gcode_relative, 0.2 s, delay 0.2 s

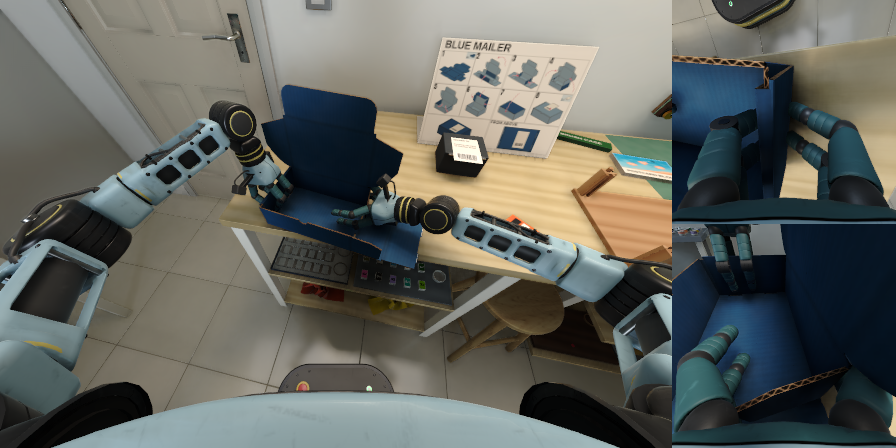R 524 -35 831, 47 81 -36, 87 -49 2, 96, tips 19 -56 131, 19 56 131, -19 57 131, -19 -49 133. L 534 157 824, -6 -19 -98, 32 92 -20, 3, tips 19 10 127, 19 -10 129, -19 -11 128, -19 8 128. Base. Head 0 53. Camera 128 0 1267, 60 0 -80, 0 -100 0

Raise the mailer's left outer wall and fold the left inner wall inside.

T1 G91 G1 X-7.8 Y-0.1 Z0.5 A-0.3 B-0.6 C-3.6 S95.6
T1 M100 (ring) 0.0 -2.4 -0.5
T2 G91 G1 X-6.2 Y1.4 Z0.0 A-0.4 B-0.1 C-0.7 S0.5
